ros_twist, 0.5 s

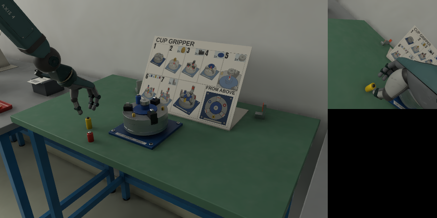R 425 294 80, 0 0 -100, 80 60 0, 33, tips 15 23 124, 24 71 126, 6 71 125. Base. Camera 483 -649 505, 21 88 -43, 97 -24 -3

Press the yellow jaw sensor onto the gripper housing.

twist: {linear: {x: -0.001, y: 0.001, z: -0.059}, angular: {x: 0.00, y: 0.00, z: 0.00}}
gripper: {position: 0.028}
thumb: {thumb_x: 0.000, thumb_y: 0.006, thumb_z: 0.000}
index: {index_x: 0.000, index_y: -0.006, index_z: 0.000}
middle: {middle_x: 0.000, middle_y: -0.009, middle_z: 0.000}
cmd_vel: {linear: {x: 0.000, y: 0.000}, angular: {z: 0.000}}
